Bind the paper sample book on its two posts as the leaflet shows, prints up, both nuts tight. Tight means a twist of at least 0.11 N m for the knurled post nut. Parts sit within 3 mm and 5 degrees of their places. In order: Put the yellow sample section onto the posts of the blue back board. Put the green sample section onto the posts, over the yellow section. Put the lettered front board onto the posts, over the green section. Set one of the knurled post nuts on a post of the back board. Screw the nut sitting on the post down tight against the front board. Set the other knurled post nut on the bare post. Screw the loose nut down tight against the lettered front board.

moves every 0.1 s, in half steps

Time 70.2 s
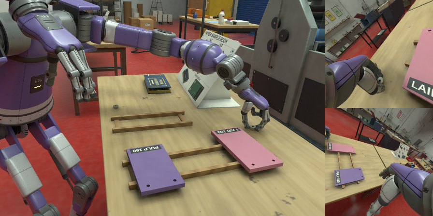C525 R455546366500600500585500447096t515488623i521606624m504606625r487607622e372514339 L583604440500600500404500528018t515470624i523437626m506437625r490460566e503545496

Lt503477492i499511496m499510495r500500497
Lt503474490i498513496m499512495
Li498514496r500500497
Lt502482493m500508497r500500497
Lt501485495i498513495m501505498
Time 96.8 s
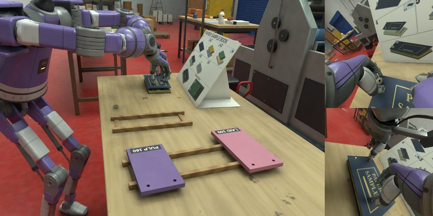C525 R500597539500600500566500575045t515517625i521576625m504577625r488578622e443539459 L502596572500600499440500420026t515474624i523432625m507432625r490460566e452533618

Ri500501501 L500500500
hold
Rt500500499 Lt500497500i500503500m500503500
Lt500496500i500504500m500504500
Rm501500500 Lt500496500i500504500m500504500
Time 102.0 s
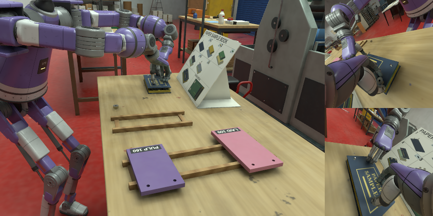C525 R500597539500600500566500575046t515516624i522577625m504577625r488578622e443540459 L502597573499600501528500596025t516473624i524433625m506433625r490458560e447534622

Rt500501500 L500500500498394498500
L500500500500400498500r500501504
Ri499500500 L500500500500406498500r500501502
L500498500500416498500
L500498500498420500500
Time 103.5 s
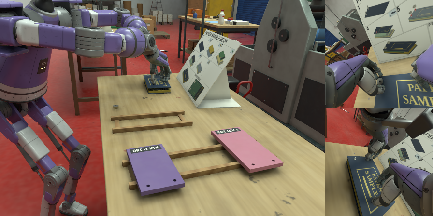C525 R500597539501600500566500575046t515517624i521577625m504577625r488578622e443540459 L502596572500600499426500433026t515474624i524433625m506433625r490460566e448533621

L500502500502456502500
L500502500502486502500
Rt501502501i500499500
hold
Lt500496500i500503500m500504500
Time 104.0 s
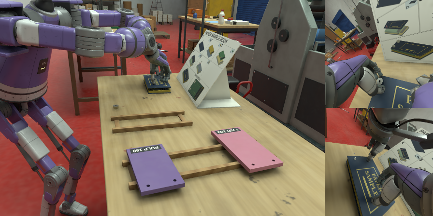C525 R500597539500600500566500575045t515517625i521577625m504577625r488578622e443540459 L502596572500600500441500419026t515474624i524433625m506433625r490460566e452533617

hold
Rt501501500 Lt500496500i500503500m500504500
L500500500t500496500i500504500m500504500
Rt501501499 Lt500501500
Lt500497499i499500500m500501499
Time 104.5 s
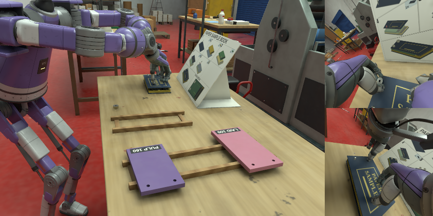C525 R500597539500600500566500575045t515517625i521577625m504577625r488578622e443540459 L502596572499600500441500420017t515470624i524438625m506438625r490460566e452533617

Lt501489497i499502499m500504498r500500498
Ri501499500 Lt501487497i499503499r500500497
L502500500500526500500t501488497m500504498
L502502502498570500500t502487496i499505499m499506498r500500497
Ri500499500 L502500502498600500500t502485495i499507498m499507497r500500497e427494566
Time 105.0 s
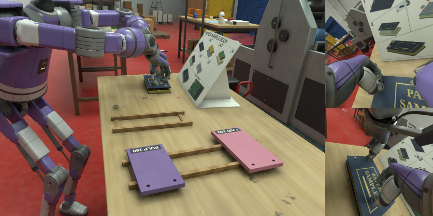C525 R500597539501600500566500575045t516517624i522577625m504577625r488578622e443540459 L502597572499600499424499435014t515468624i523438625m506439624r490460563e448533622

L502500502500610498500t502483494
L502500500498612498500t500481493i499508497m500507497r500500497
Rt500502500 L502500500498608500500t500480493i499509497
L502500500498598500500m500508497r500499497
Ri500499500 L502500500498590500500t499481493
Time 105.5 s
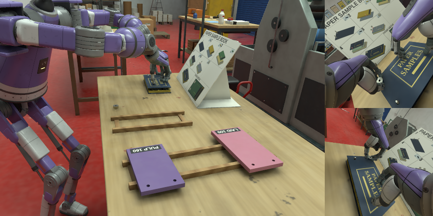C525 R500597539501600500566500575046t515517624i521577625m504577625r488578622e443540459 L502597572499600500403498526012t517467624i524439625m506440624r490460558e430533634

L502500500498582500500m500507497
L502500500498580498500t498483494i499508497r500499499
L502500500498578498500t498484494m500506497
L502500500500578500500t498485494i498507497r499499499
L502500500500584500500r499499499
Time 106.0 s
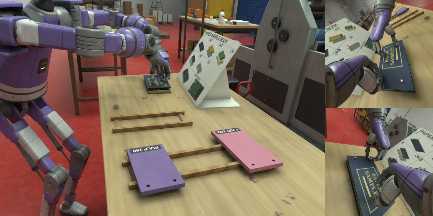C525 R500597539501600500566500575045t515517624i521577625m504577625r488578622e443540459 L502597573499600500444500583012t516467623i524439624m506440624r490458556e430533634

Rt499502500 L502500498500596500500t498485495e556496468
Rt499502501i499499500 L502500498500602500500t498482494i499509497m500508497
L502500498500610500500t499479492i499511496m500509496
Ri500499500 L500500498500612502500e584500428
L500500498500614502500i498512496m500510496
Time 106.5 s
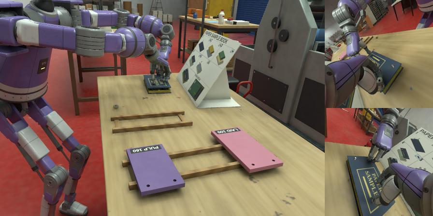C525 R500597539500600500566500575045t515517625i520576625m504577625r488578622e443539459 L502597573500600499533501594012t516466623i524439624m505440624r489457556e448534621

Rt500501500 L500500498502618500500t499480492i498511497
L498500498502616500500e561498418
L498500498502614500500t498481493i498509497m500509497
L498500500502616500500t498482494m500508497
Rt500501499 L498500500504616501500t498483494i498507497m501507497e528488448
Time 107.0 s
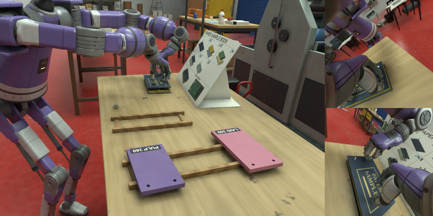C525 R500597539500600499566500575045t515517625i521576625m504577625r488578622e443539459 L502597572501600498598500519012t515467624i524440624m505441624r489457556e463534603

Ri500500501 L500500500504616501500t498484495i499506498m501506498
L500500500504600501500t498485495m500505498
Rt501501500i501501501 L500500500504558501500
L500500500504522501500t498486496
Rt500499500 Lt498487496i498506498
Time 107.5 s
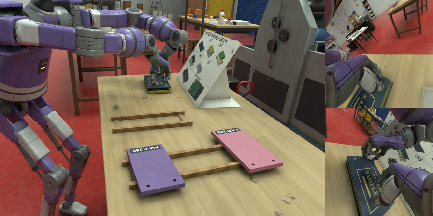C525 R500597539501600501566499575044t515518624i521575626m504577625r488578622e443540459 L502597572500600499588500453013t515467624i524439624m506440625r489457556e466532597

Ri500502500
Lt499491498i499504499m500504499
Ri500503499 L498500502502496500500t500498500i500501500m500501500
Rt500499501i500503500 L496500501502480500500t500501500i501500500m500499500
Rt500498501 L498500502502440500500i500499500m500498500
L498502502502406500500t500501499i500498500m500497500e493510517
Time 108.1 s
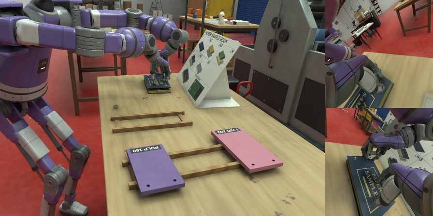C525 R500597539500600500566500575044t515518624i521577625m504577625r488578622e443540459 L502596572500600499596500472017t515471625i524438625m506439625r489457556e465533598

L500502502502392500500t500501499i500497500m500497500
L499500504502386500500t501502500i500497500m500497500e474502549
Rt500497500 L499500504502388502500t501502500
L500500502500388502500t500501500
Rt500496500 L500500502500386500500t500501500i500499500m500497500r500502504
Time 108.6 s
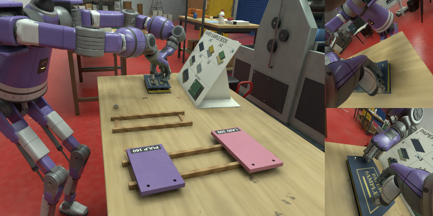C525 R500597539500600500566500575044t515518624i521577625m504577625r488578622e443539459 L502597572500600500575500566023t515473624i524435625m506435625r489457556e457534611

L500498502500388500500i500498500r501503506e429494582
L500500502500388500500r501503507
L500502500500388500500r500501506
L498500500500394500500
L498500500500400500500m501500500r500499503
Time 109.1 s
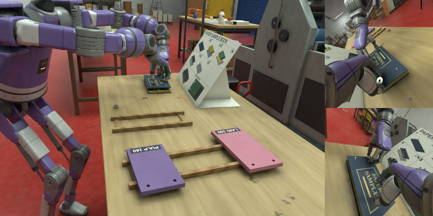C525 R500597539500600500566500575044t515517624i521576625m504577625r488578622e443540459 L502597573500600501483499599025t515473624i524433625m506433625r490460564e438533629

L498500500500410500500
Rt500496501 L500500500500418500500
L500500500500422500500
Rt500495501 L500500498498422500500
L500500498498420500500
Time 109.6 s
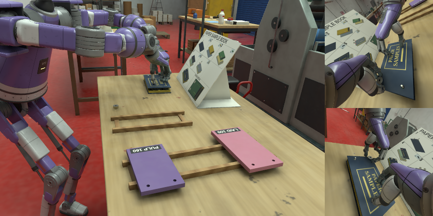C525 R500597539500600500566500575044t515518625i521577625m504577625r488578622e443540459 L502597573499600500420499560025t515473624i524433625m507433625r490460566e428534635

L500500500500420500500
L502500500500412500500
L504500499500406498500e546494477
L504500499502396498500
Rt500494500 L504500501502392500500e581490448
